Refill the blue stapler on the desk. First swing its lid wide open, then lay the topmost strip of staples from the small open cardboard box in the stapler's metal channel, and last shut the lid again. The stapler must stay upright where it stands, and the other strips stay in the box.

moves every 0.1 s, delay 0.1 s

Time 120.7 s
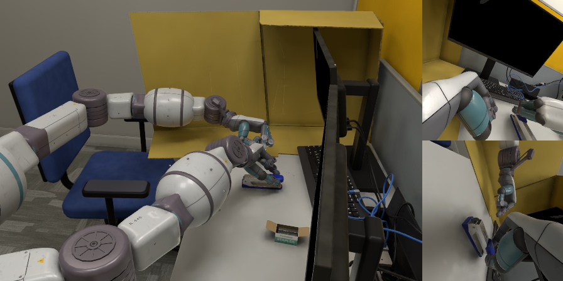C527 R551652493573568502511484598011t523536653i523580655m509556579e453619368 L545650528523552417403518485000t529446600i526441653m509446593e395624559

hold
R500503500
R500505500
hold
hold
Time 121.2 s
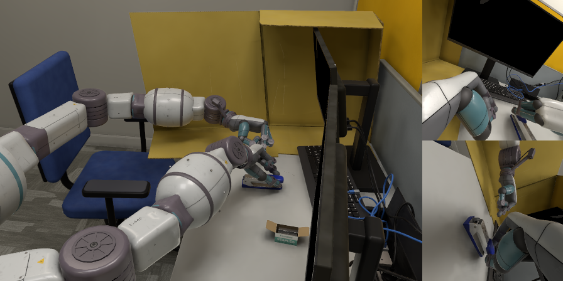C527 R551653493573568502511484598011t523536653i523580655m509556579e453620368 L545650528523552417403518485000t529446600i526441653m509446593e395624559

hold
Rt500506499i501493499
Rt500502500i500498500
Rt500499500i500500499
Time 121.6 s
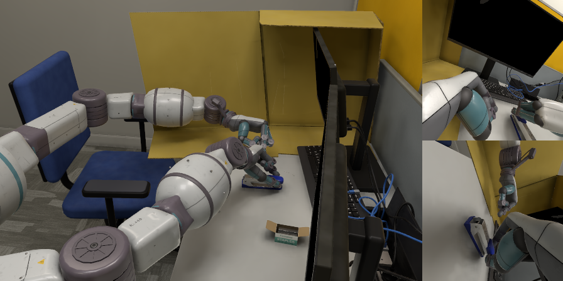C527 R551653493573568502511484598012t522536653i523580655m509556579e453620368 L545650528523552417403518485000t529446600i526441653m509446593e395624559

Ri500500499
Rt501499500i500501500
Rt501499500i500501500
Rt501497500i500503500
